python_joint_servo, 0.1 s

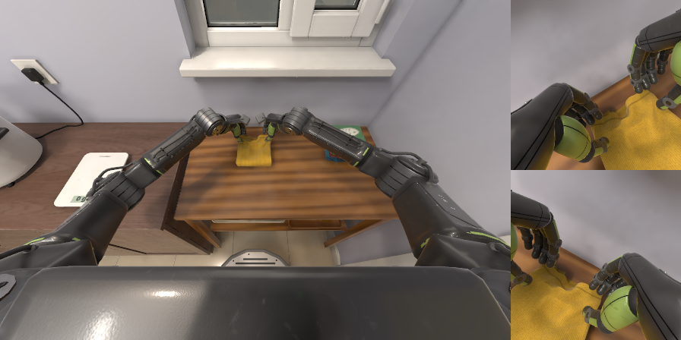R joints 57 26 -69 85 35 -55 61, 596 -45 69, 6 27 -96, 99 8 8, 25, tips 15 27 124, 21 67 125, 4 67 125, -13 68 122, -28 70 109. L joints 48 24 -55 85 34 -58 47, 596 54 65, 4 -28 -96, -99 12 -8, 26, tips 15 -26 125, 21 -67 125, 4 -67 125, -12 -67 121, -27 -69 110. Torso joints 420. Base. Head 0 57. Camera 94 0 595, 54 0 -84, 0 -100 0
right.servo_j([0.991, 0.459, -1.196, 1.489, 0.604, -0.965, 1.056])
right.gripper.move(0.025)
right.move_thumb(0.015, 0.027, 0.124)
right.move_index(0.021, 0.067, 0.125)
right.move_middle(0.004, 0.067, 0.125)
right.move_ring(-0.013, 0.068, 0.122)
right.move_little(-0.028, 0.070, 0.109)
left.servo_j([0.838, 0.418, -0.955, 1.483, 0.585, -1.006, 0.828])
left.gripper.move(0.026)
left.move_thumb(0.015, -0.026, 0.125)
left.move_index(0.021, -0.067, 0.125)
left.move_middle(0.004, -0.067, 0.125)
left.move_ring(-0.012, -0.067, 0.121)
left.move_little(-0.027, -0.069, 0.110)
torso.move(0.420)
base.move(0.000, 0.000, 0.000)
head.move(0.001, 1.002)

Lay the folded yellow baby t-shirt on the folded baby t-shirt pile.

right.servo_j([0.988, 0.473, -1.190, 1.533, 0.581, -0.990, 1.084])
left.servo_j([0.835, 0.437, -0.955, 1.529, 0.573, -1.019, 0.849])
left.gripper.move(0.025)
left.move_thumb(0.015, -0.027, 0.124)
left.move_index(0.021, -0.066, 0.126)
